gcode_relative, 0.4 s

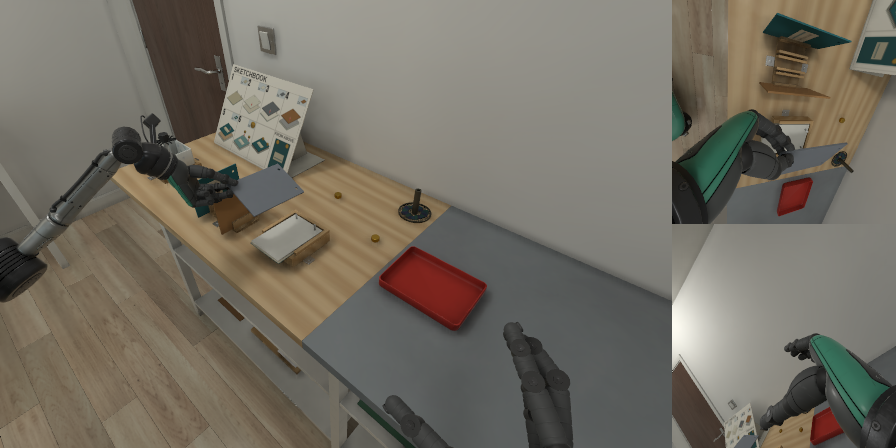R 401 -453 349, 62 78 11, 68 -60 42, 96, tips 15 -12 123, 21 106 124, 4 106 125, -13 107 122, -28 104 102. L 712 105 191, 64 -73 -24, -5 -35 94, 0, tips 15 -40 124, 23 -53 125, 6 -54 124, -10 -43 56, -22 -42 51. Base. Camera 219 -438 638, 68 37 -63, 48 -88 -1

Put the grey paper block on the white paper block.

T2 G91 G1 X-0.1 Y-30.5 Z-64.2 A-13.8 B4.0 C0.2 S0.0
